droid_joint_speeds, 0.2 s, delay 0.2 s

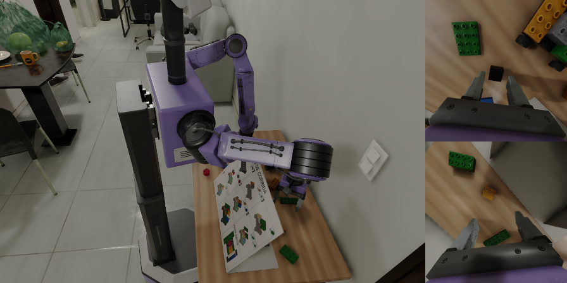R joints 117 47 28 113 -67 -66 24, 405 -302 91, -13 -13 -98, -72 70 0, 80. L joints 117 -10 25 109 -56 -23 -71, 380 62 45, 0 0 -100, 37 -93 0, 48. Torso joints 803. Base. Camera -88 -759 934, 25 71 -66, 95 -31 3

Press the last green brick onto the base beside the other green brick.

[0.23, 0.47, -0.42, -0.23, 0.03, -0.13, -0.03, 0.15, 0.01, 0.01, 0.00, 0.00, 0.00, -0.01, 0.00, 0.49, -0.003, 0.000, 0.000, 0.00]
